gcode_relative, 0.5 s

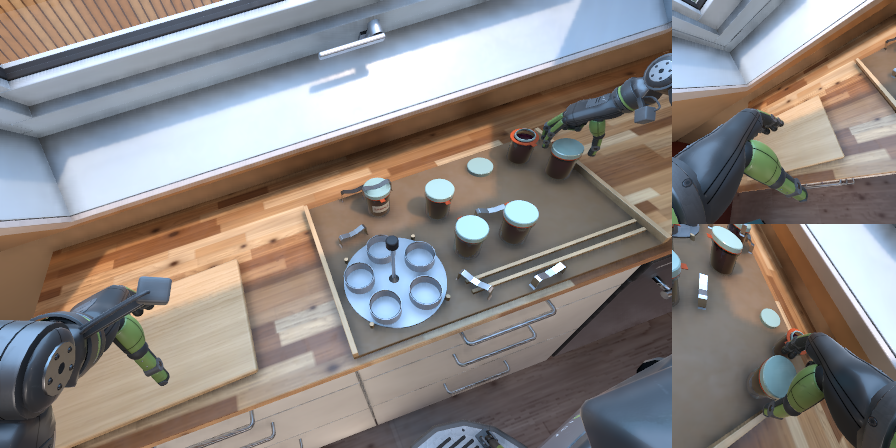R 466 -606 102, 2 -1 -100, 91 42 1, 83, tips 15 -2 124, 24 96 126, 6 96 126, -10 40 64, -22 40 57. L 463 335 306, 0 0 -100, -100 0 0, 96, tips 15 12 123, 21 -106 124, 4 -106 125, -13 -107 122, -28 -104 102. Base. Camera 149 156 720, 60 -23 -77, -53 -84 -16

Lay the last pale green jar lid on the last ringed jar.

T1 G91 G1 X23.8 Y22.4 Z29.3 A0.0 B0.0 C-1.5 S82.6
T1 M100 (little) 0.9 -0.1 0.8
